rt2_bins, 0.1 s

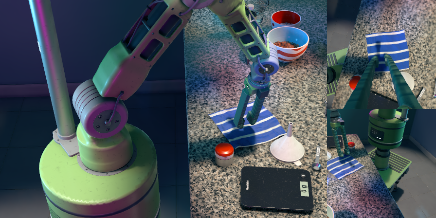R 594 -2 981, 5 27 -96, 98 -17 0, 25. Camera -361 -1069 2232, 39 66 -64, 84 -54 -4

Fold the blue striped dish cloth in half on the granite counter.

0 121 122 128 141 125 127 209
